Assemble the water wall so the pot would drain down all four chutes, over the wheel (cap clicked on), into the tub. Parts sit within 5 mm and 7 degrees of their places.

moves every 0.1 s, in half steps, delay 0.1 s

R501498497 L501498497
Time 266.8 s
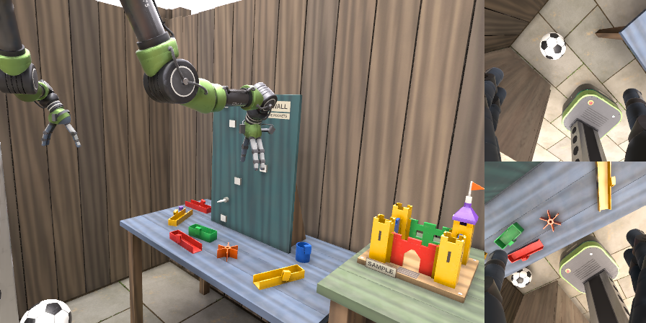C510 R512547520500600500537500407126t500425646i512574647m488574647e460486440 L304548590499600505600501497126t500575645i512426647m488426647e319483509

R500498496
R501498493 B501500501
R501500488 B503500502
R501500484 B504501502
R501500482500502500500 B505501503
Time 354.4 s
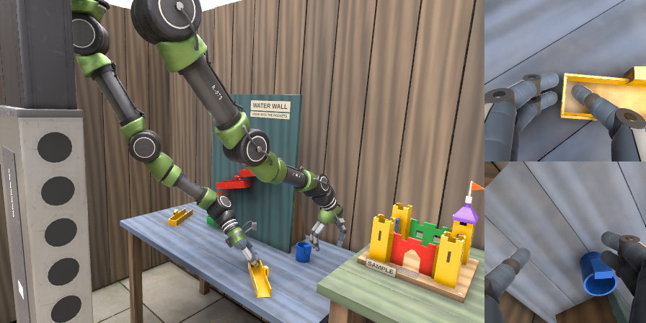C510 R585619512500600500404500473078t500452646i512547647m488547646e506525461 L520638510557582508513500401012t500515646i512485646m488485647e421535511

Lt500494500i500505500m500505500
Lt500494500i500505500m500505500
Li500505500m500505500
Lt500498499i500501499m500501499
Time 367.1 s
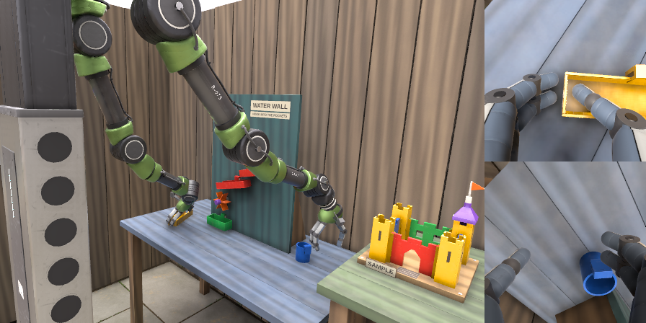C510 R585619512500600500404500473078t500452646i512547647m488547646e506526461 L424638600445582516528500596013t500516646i512485647m488484647e401540524

Lt500494500i500506500m500506500
Lt500494500i500506500m500506500
Lt500494499i500506499m500507499
Lt500494498i500505498m500505498
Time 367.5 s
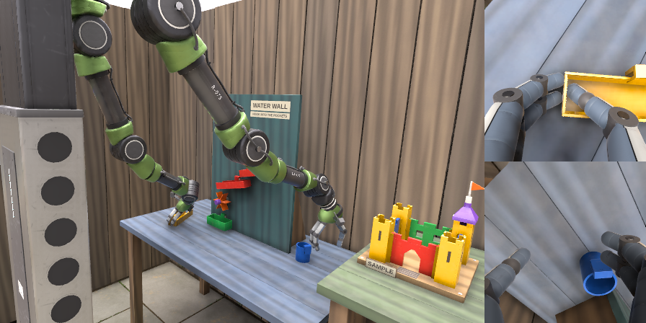C510 R585619512500600500404500473078t500452646i512547647m488547646e506526461 L424638600445582516528500596001t500509646i512491647m488491647e401540524

Lt500483490i500514493m500513493
Lt500473482i500522488m500522488
L497496499t500470479i500525486m500524486
L498488501
L498478501t500472481
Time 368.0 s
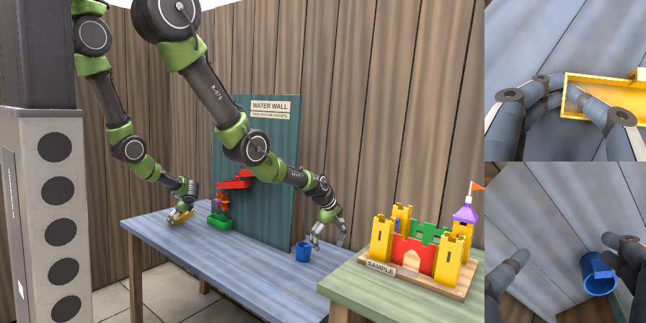C510 R585619512500600500404500473078t500452646i512547647m488547646e506526461 L424638600445582516528500596000t500506644i512493646m488492646e401540524

L498464501
L497454499
L499444498
L498440496
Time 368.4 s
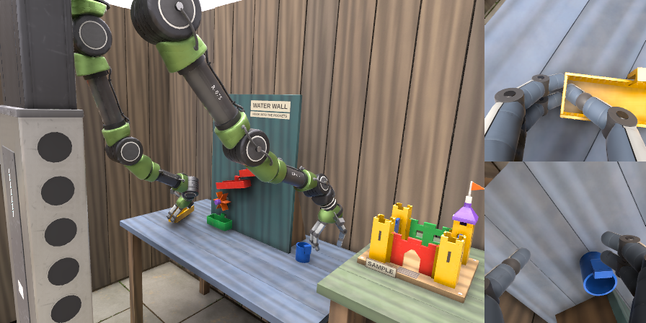C510 R585619512500600500404500473078t500452646i512547647m488547646e506526461 L424633600445582516529500596000t500506644i512493646m488493646e398542521

L499440498
L497444499
L497452499
L497464499
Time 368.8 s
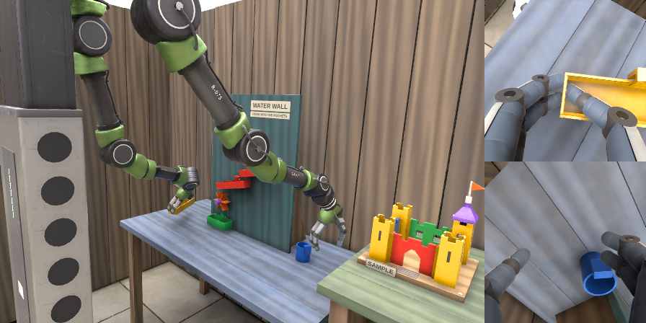C510 R585619512500600500404500473078t500452646i512547647m488547646e506525461 L424622600445582516529500596000t500506644i512493646m488493646e394543517

L499478498
hold
hold
hold
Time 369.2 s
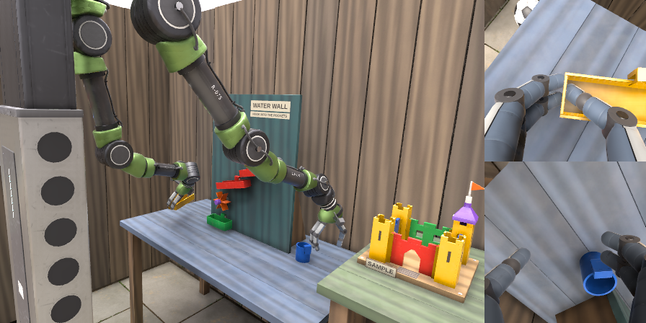C510 R585619512500600500404500473078t500452646i512547647m488547646e506525461 L424618600445582516529500596000t500506644i512493646m488493646e392544516

L498498501
R497490499e503488503 L498490501e503490503
R497474499e503474503 L497476499e503476503
R497456499e503458501 L499458498t500473482i500525486m500525486e503460501
R499442498e499452498 L499444498e501452502
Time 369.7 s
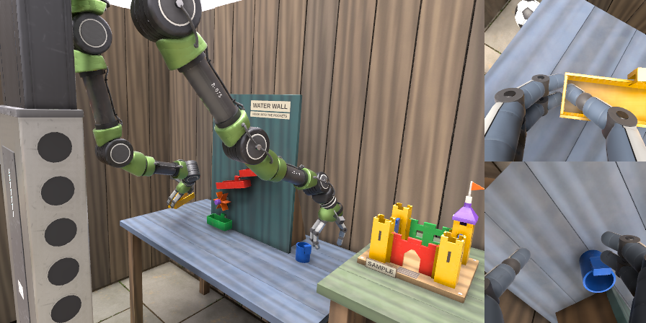C510 R585617512500600500404500473078t500452646i512547647m488547646e506524461 L424615600445582516528500596000t500506644i512493646m488493646e392542516

R497438497e497452497 L499438498e500450500
R499442498e500450500 L497442499e501450502
R497444499e503450501 L497446499e503450501
R499448498e503446503 L500450500e503450503
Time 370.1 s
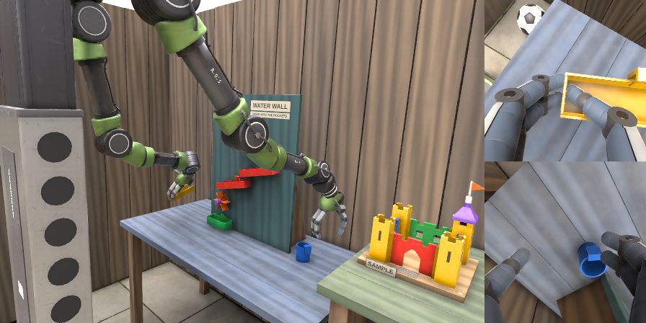C510 R585607512500600500404500473078t500452646i512547647m488547646e505517460 L424605600445582516528500596000t500506644i512493646m488493646e392534515

R497448499e503448501 L500450500e503448503
R497450499e503446503 L500450500e503448503
R497452499e506444504 L497454499e503448503
R499462498e513438509 L497462499e507448506
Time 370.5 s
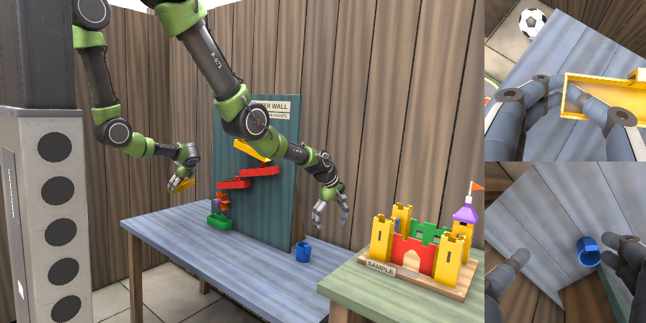C510 R585598512500600500404500473078t500452646i512547647m488547646e505508460 L424596600445582516528500596000t500506644i512493646m488493646e392525515

R499476498e512454508 Le505464506
L499490498
hold
hold
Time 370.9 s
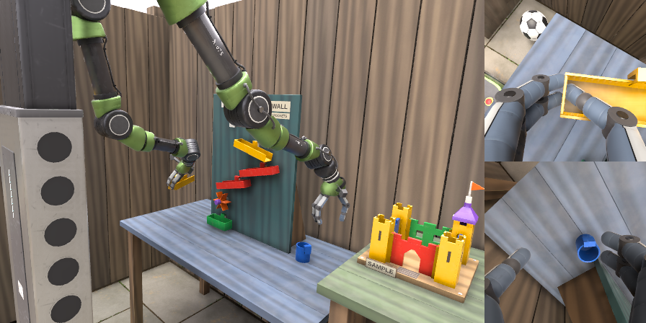C510 R585594512500600500404500473078t500452646i512547647m488547646e506500461 L424593600445582516528500596000t500506644i512493646m488493646e392518516

hold
hold
L502490499506492493500
L507484501509482487500
L512474503514472478500
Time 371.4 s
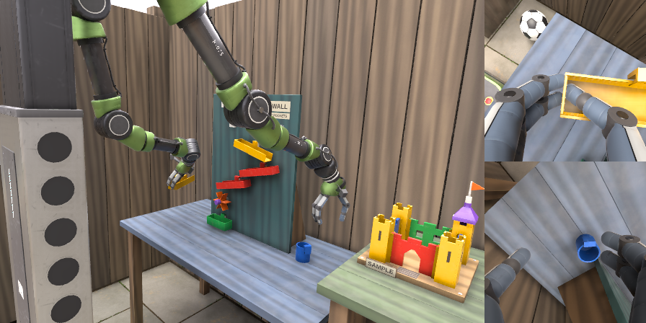C510 R585594512500600500404500473078t500452646i512547647m488547646e506500461 L424593600446583516527499596000t500506644i512493646m488493646e392518515

L517468503517462470500
L520460504522452461500
L522454505524442456500
L524450504524438452500
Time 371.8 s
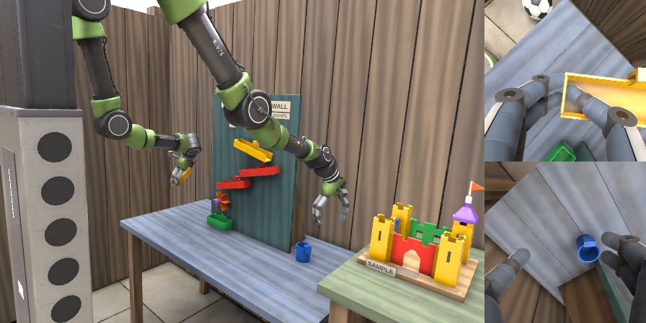C510 R585594512500600499404500473078t500452646i512547647m488547646e506500461 L428588600457589514505487599000t500506644i512493646m488493646e392519515

L527448505522434448500
L527448505520434447500
L527448505518432448500
L527448505515432447500
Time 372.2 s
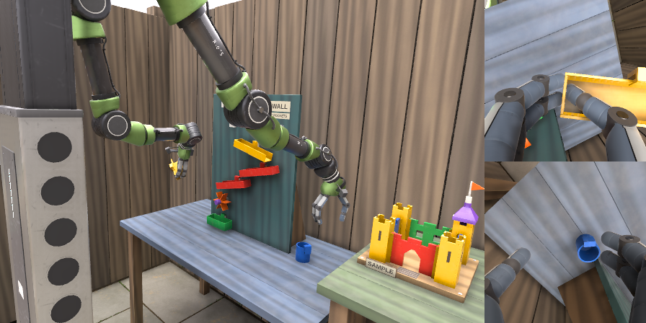C510 R585594512500600500404500473078t500452646i512547647m488547646e506500461 L433579601482597514462480590000t500506644i512493646m488493646e391519515

L528448504515432447500
L528448504512434446500
L528448504510434445500t500473483i500526485
L530448504505432445500
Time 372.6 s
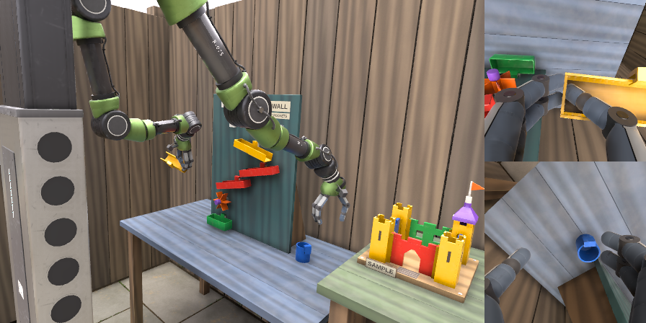C510 R585594512500600499404500473078t500452646i512547647m488547646e506500461 L439571602507598521424492564000t500506644i512493646m488493646e390519515

L532450503503432444500
L535450504499432445500
L535452504496434444500
L537452503492434444500
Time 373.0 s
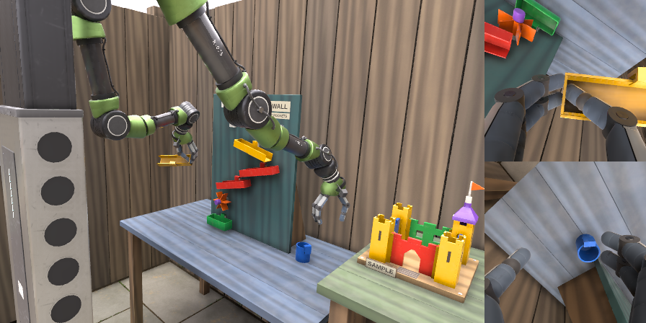C510 R585594512500600500404500473078t500452646i512547647m488547646e506500461 L445562603529591531406521528000t500506644i512493646m488493646e390519515

L538452502490434445500
L540448501488434446500
L538446502486434447500
L537442505485432448500
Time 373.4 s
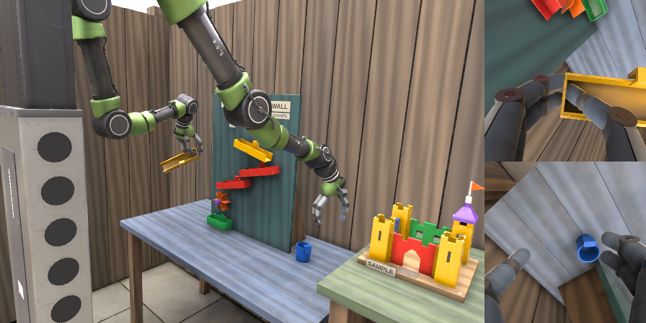C510 R585594512500600500404500473078t500452646i512547647m488547646e506500461 L453553604544580541415552489000t500506644i512493646m488493646e391518517

L536438506481432449500
L534434506479432450500
L529430506477432451500
L524426504476430454500
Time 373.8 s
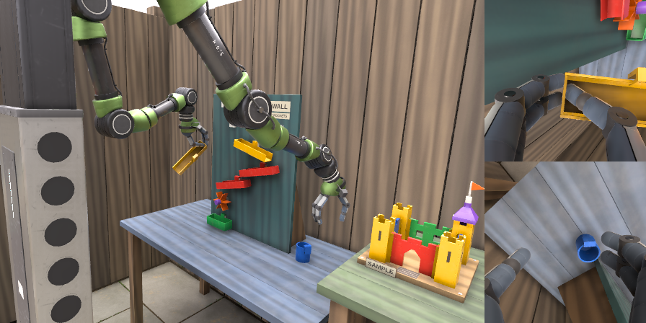C510 R585594512500600500404500473078t500452646i512547647m488547646e506500461 L460542605548570553448571453000t500506644i512493646m488493646e392518519

L520422504475430456500
L515418500474430459500
L513416494473430460500
L510416489471432461500
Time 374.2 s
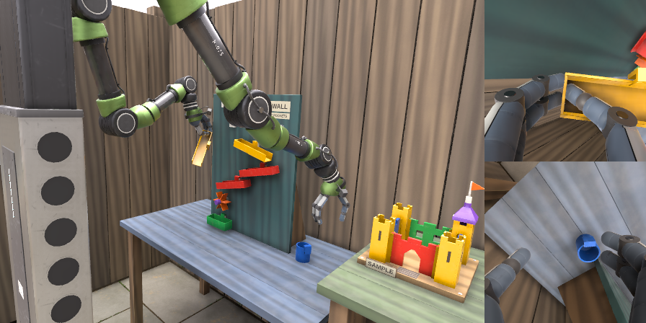C510 R585594512500600499404500473078t500452646i512547647m488547646e506500461 L464529606541567562493570429000t500506644i512493646m488493646e395517522

L509416485467432462500
L508420479465436463500
L509424476464440466500
L511436475467448471500
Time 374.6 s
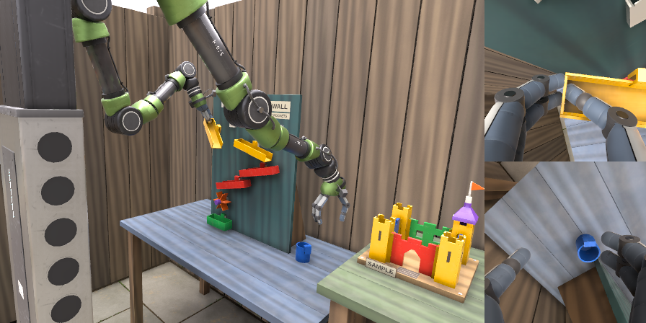C510 R585594512500600499404500473078t500452646i512547647m488547646e506500461 L466514604531571564539552424000t500506644i512493646m488493646e398515526

L512446479470458474500
L516462488476468480500
L519474498483478486500
L514486502490488492500t500474484
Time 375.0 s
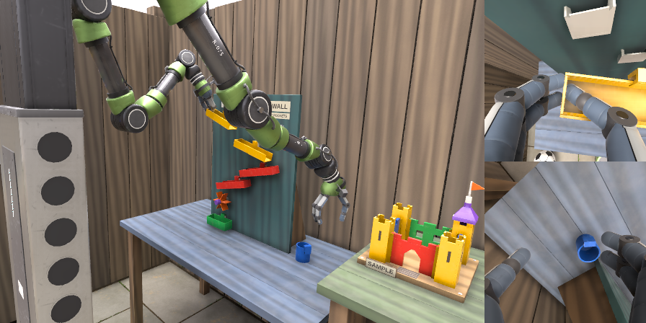C510 R585594512500600500404500473078t500452646i512547647m488547646e506500461 L468505601525578558566530431000t500506644i512493646m488493646e402513530

hold
hold
hold
hold
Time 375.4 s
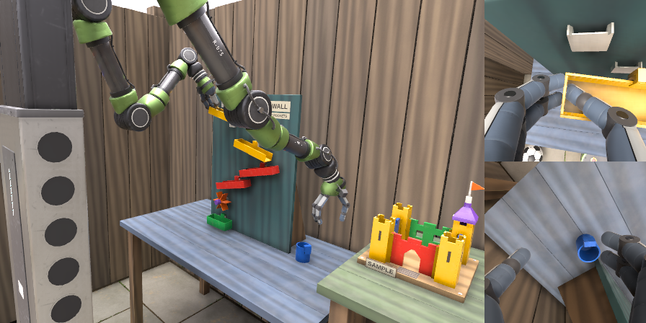C510 R585594512500600500404500473078t500452646i512547647m488547646e506500461 L470503601525579555570524433000t500506644i512493646m488493646e403512532

hold
L497500499
L496500500
hold
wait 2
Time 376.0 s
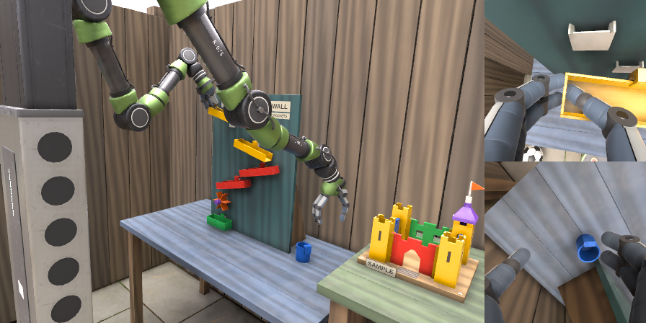C510 R585594512500600500404500473078t500452646i512547647m488547646e506500461 L470503601525579555570524433000t500506644i512493646m488493646e403512532

L508504507503494503500
L516510515504490505500
L517512518503490503500
L514512516503494501500
L510512511
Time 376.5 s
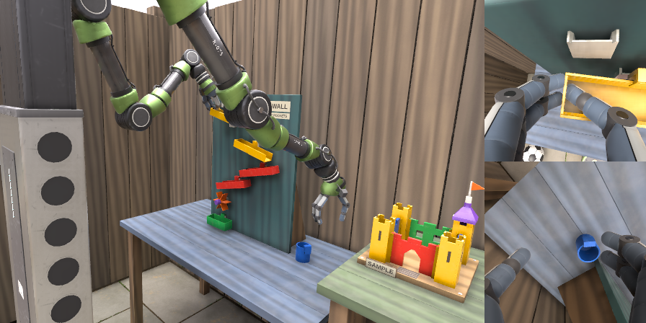C510 R585594512500600499404500473078t500452646i512547647m488547646e506500461 L472505603521579558573527437000t500506644i512493646m488493646e404512532

L504514505
L501516502
L497522499
L497528499501500502500
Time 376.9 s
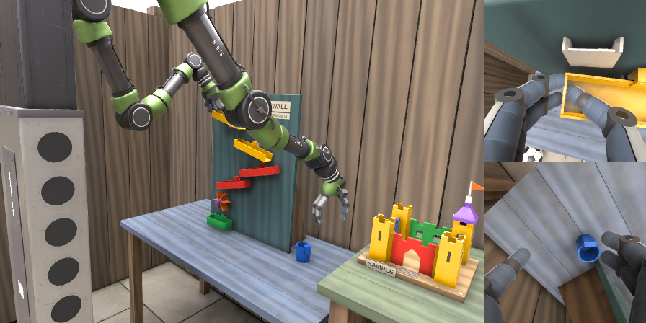C510 R585594512500600500404500473078t500452646i512547647m488547646e506500461 L473507605520578559573527438000t500506644i512493646m488493646e404512532

L499530498503500503500
L499526498
L499520498503500503500
L499512498
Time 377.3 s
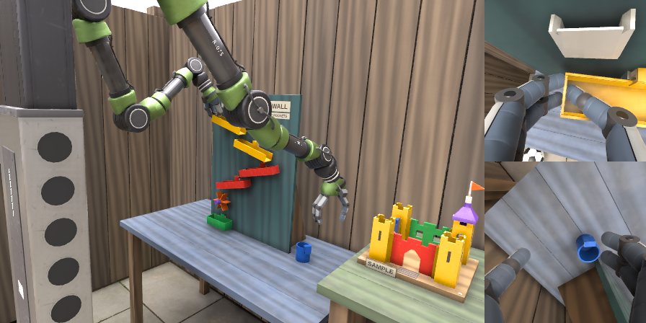C510 R585594512500600500404500473078t500452646i512547647m488547646e506500461 L474513605519578560573529438000t500506644i512493646m488493646e403513529

hold
hold
L497500499
hold
Lt500480489i500520489m500520490
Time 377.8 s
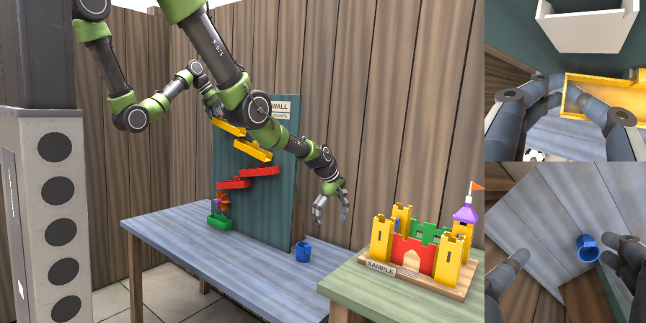C510 R585594512500600500404500473078t500452646i512547647m488547646e506500461 L474514605519578560573530438000t500506644i512493646m488493646e402514528

Lt500493497i500507497m500507497
L498498501t500501500i500499500m500499500
Lt500502500i500498500m500498500
Lt500503500i500497500m500497500
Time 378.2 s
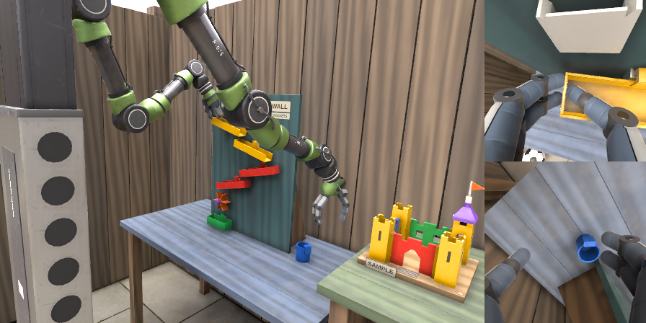C510 R585594512500600500404500473078t500452646i512547647m488547646e506500461 L474514605519578560573530438000t500508645i512491647m488491647e402514528

Lt500503500i500496500m500496500
L497496495t500513500i500488500m500489500
L494480487t500520500i500481500m500481500
L488464475t500525500i500476500m500476500
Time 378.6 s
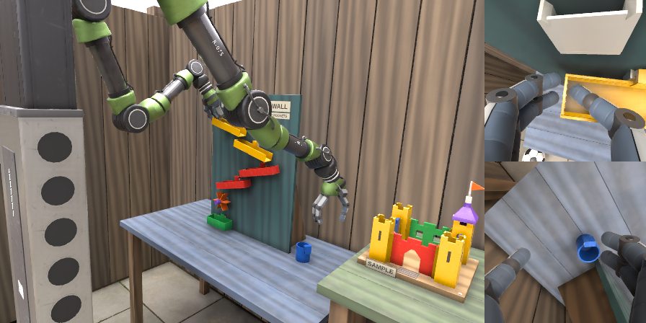C510 R585594512500600500404500473078t500452646i512547647m488547646e506500461 L474514605519578560573530438016t500517645i512484647m488484647e402513529

L474456457498502501500
L459464444t500510500i500489500
L447512443497502499500
L446562450497502499500m500498500
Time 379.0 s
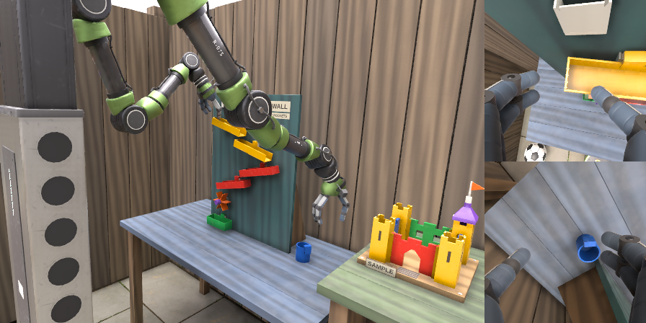C510 R586594512500600500404500473078t500452646i512547647m488547646e506500461 L469508598519578560572530438057t500538645i512463647m488463647e402514527

L453594465500500500500
L464596475
L475580483503498501500
L483562488
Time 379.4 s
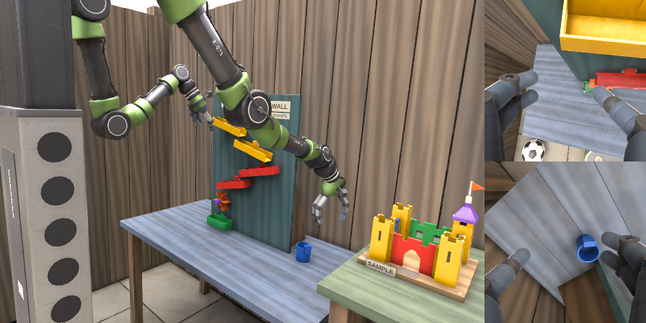C510 R585594512500600500404500473078t500452646i512547647m488547646e506500461 L461523592519578559572530437059t500539645i512462647m488462647e390519515

L490536492
hold
hold
hold
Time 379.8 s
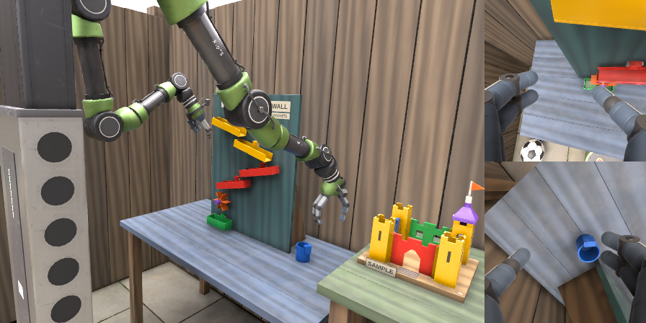C510 R586594512500600500404500473078t500452646i512547647m488547646e506500461 L460529591519578560572530438059t500539645i512462647m488462647e386520510

hold
R497496499 L499502498
Re497510497 L499506498e501508502
Re493522494 L499514498e501514502
Re490532492 L497520499e501522502
Re490538492 L497524499e501526502
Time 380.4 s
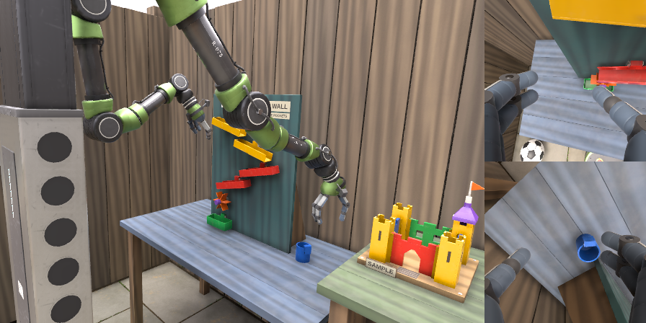C510 R585594512500600499404500472078t500452646i512547647m488547646e505502460 L460531591519578560572530438059t500539645i512462647m488462647e386521510

Re489544490 L498530501e501532502
Re489548490 L497536499e501538502
Re489552490 L499540498e501542502
R499496498e490556492 L499544498e501546502
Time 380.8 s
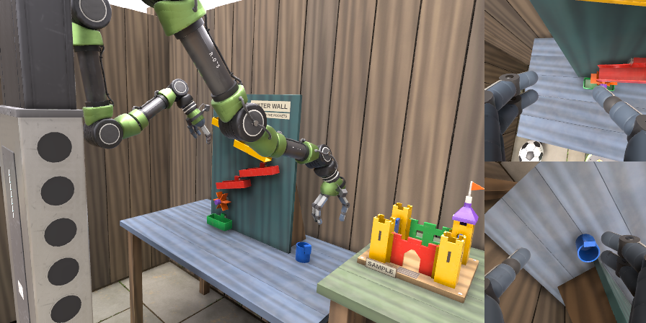C510 R585594512500600500404500473078t500452646i512547647m488547646e502510459 L460536591519578560572530438059t500539645i512462647m488462647e386526510

Re490558492 L499546498e501548502
Re492558493 L497548499e501550502
Re493556494 L497550499e501550502
Re496554495 L497552499e500550500
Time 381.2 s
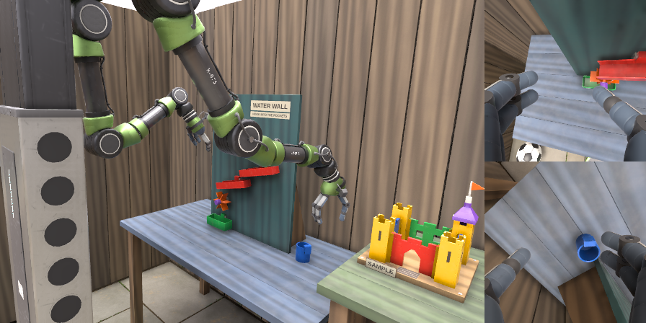C510 R585594512501600500404500473078t500452646i512547647m488547646e500520457 L460544591519578560572530438059t500539645i512462647m488462647e386535510

Re497552497 L497552499e500550500
Re499552498 L499550498e500550500
Re500552500 L500548500e501550502
Re500550500 L500546500e503550503
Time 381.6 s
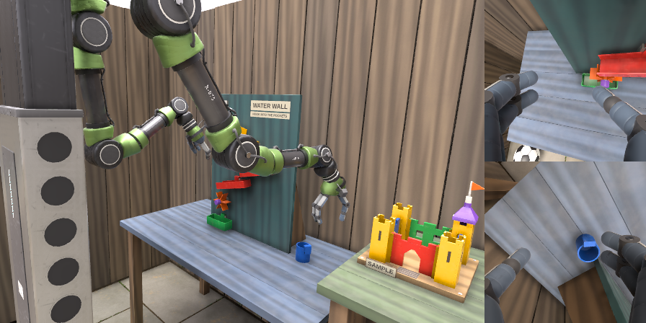C510 R585594512500600500404500473078t500452646i512547647m488547646e499530456 L460554591519578560572530438059t500539645i512462647m488462647e386544510

Re501548502 L497542499e503548503
Re503542501 L497538499e501544502
Re503534501 L497534499e501536502
R497500499e503528503 L499528498e501530502
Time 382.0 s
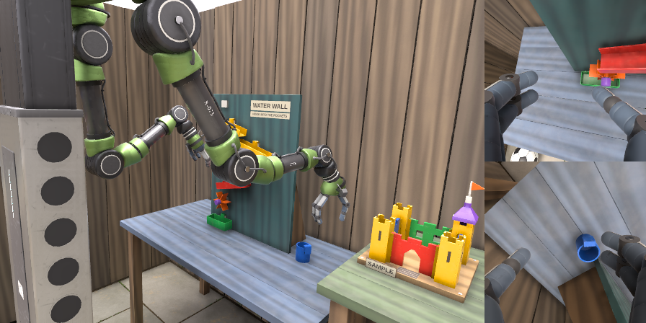C510 R585594512500600500404500473078t500452646i512547647m488547646e499539456 L460562591519578560572530438059t500539645i512462647m488462647e386552510

Re503520503 L499522498e501524502
L499516498e501516502
Le501510502
hold
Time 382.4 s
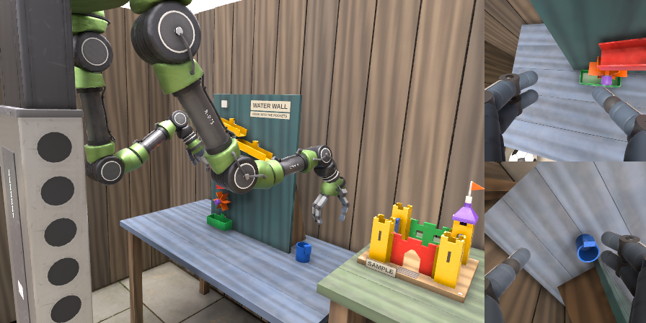C510 R585594512500600500404500473078t500452646i512547647m488547646e499543456 L460566591519578560572530438059t500539645i512462647m488462647e386557510

hold
hold
R491512509500498496500
R479528521499498489500
